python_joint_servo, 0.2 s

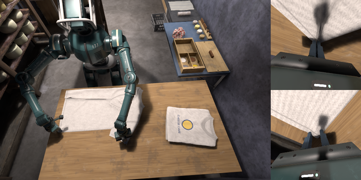R joints 82 40 -108 68 -87 66 -106, 549 -296 15, 1 0 -100, 71 71 1, 27. L joints 80 15 -109 37 -90 54 -140, 679 211 17, 31 5 -95, -20 98 -1, 3. Torso joints 406. Base. Camera 886 296 1060, -52 2 -85, 7 100 -3
right.servo_j([1.439, 0.692, -1.892, 1.194, -1.516, 1.150, -1.851])
right.gripper.move(0.027)
left.servo_j([1.389, 0.253, -1.910, 0.652, -1.577, 0.939, -2.448])
left.gripper.move(0.003)
torso.move(0.406)
base.move(0.000, 0.000, 0.000)

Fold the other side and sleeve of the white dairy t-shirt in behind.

right.servo_j([1.434, 0.689, -1.893, 1.189, -1.517, 1.146, -1.853])
left.servo_j([1.382, 0.246, -1.908, 0.638, -1.574, 0.939, -2.456])
left.gripper.move(0.000)
